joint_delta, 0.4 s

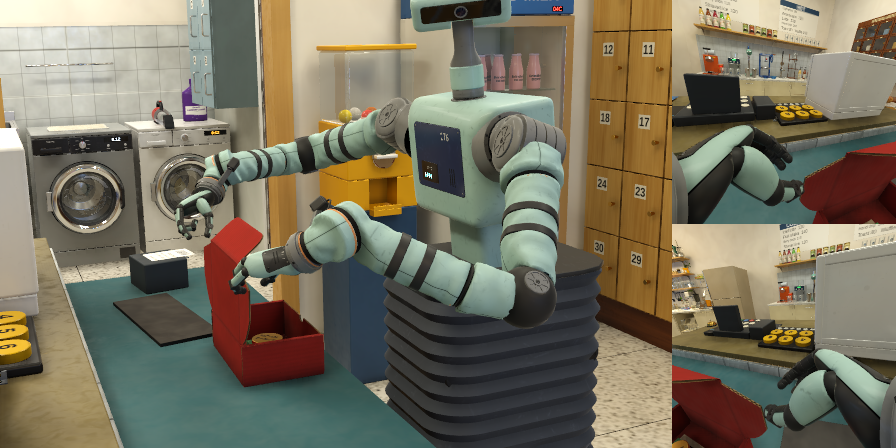R joints 40 68 -35 103 99 -40 56, 538 -200 213, -1 76 -65, 100 2 0, 14, tips 12 21 104, 13 58 106, 5 37 63. L joints 28 45 -9 107 87 -67 65, 531 185 212, 1 -77 -64, -100 -2 0, 24, tips 12 -21 105, 17 -58 105, 3 -58 106. Torso joints 263. Base. Camera 874 1444 588, -35 -91 -21, -93 37 -2

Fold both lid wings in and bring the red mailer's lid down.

R497453466519363524596499t501500500i500500500m500500500 L498450460494431524502499t500501500i500500500m500500500
